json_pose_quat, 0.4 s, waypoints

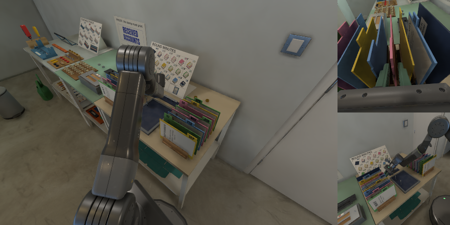R 625 -482 897, 86 12 -50, 11 -99 -4, 18. Base. Head -44 45. Camera -110 -60 1462, 50 -49 -71, -70 -72 0
{"arm": {"position": [0.625, -0.482, 0.897], "rotation": [0.044, -0.866, -0.039, -0.497], "gripper": 0.018}, "base": [0.000, 0.000, 0.000], "head": [-0.773, 0.787]}

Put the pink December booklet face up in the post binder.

{"arm": {"position": [0.625, -0.481, 0.897], "gripper": 0.000}, "base": [0.000, 0.000, 0.001]}
